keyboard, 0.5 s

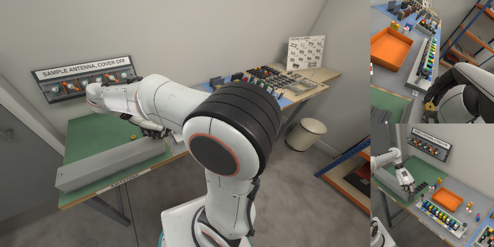R -133 502 423, 1 100 3, 96 -1 27, 17, tips 19 47 177, 34 83 178, 9 87 177, -14 61 79, -31 60 72. Base. Camera 611, 0 71 70, 100 0 0

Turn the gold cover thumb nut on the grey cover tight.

> d1 f1 w2 e57 x15 thumb 2 0 0
